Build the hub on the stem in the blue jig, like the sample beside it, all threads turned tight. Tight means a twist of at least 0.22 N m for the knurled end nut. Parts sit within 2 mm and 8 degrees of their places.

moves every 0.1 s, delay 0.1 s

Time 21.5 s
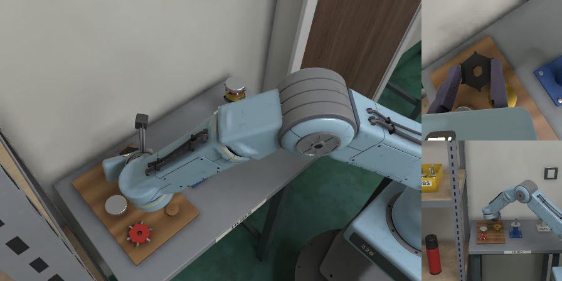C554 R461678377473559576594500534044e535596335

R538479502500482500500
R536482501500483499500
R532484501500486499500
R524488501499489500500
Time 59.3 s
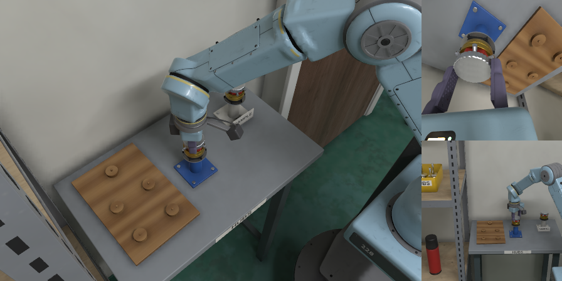C554 R491671373501600500484500401049e557574357

R490500505500553501500
R491500507500554500500
R492500509499554500500
R494500510499555501500
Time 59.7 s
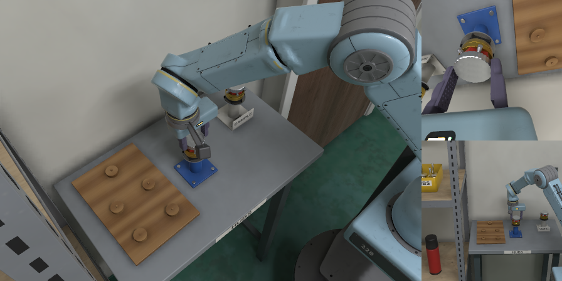C554 R486671375501600500417501444049e552577350

R497500511500555501500
R499500511500554501500e494505491
R501500511500554500500e494505491
R503500511500555500500
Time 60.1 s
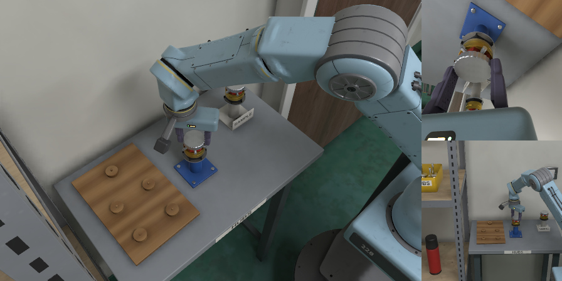C554 R486671380500600500403500524049e548580345

R505500510501554500500
R508500508501555501500
R510500507500555501500
R511500504500555500500
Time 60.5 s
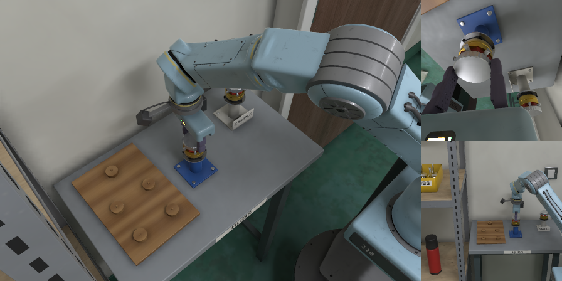C554 R489671384500600500452500588049e545582339

R511500502500555499500
R511500499500553499500
R510500497500551499500
R509500495500548500500
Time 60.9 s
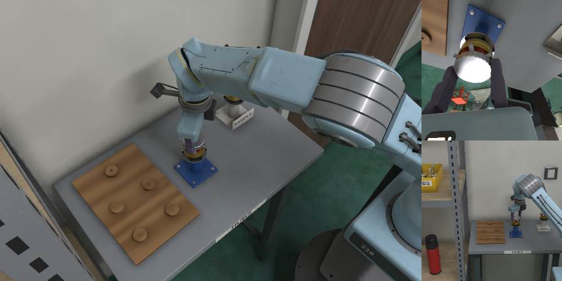C554 R493671384500600500532500595049e543585330

R506500495500537500500
R504500496499524500500e498504491
R502500498499512500500e500500498
R500500499
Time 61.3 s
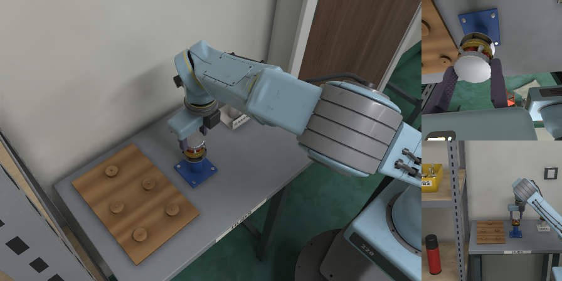C554 R496671383500600500573500568049e542589323

hold
hold
R500500499500500500511
hold
hold
